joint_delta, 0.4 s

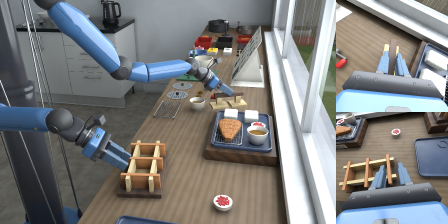R joints -52 24 71 16 -44 160, 461 345 132, 33 73 -60, 91 -41 0, 35. L joints 94 30 59 19 -38 156, 70 921 116, 14 79 -60, 98 -18 0, 21. Torso joints 786. Base. Camera 1259 224 682, -85 28 -44, 33 94 -3

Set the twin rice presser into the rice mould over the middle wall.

R519465566511464487500 L502407740579309405492 B500500500
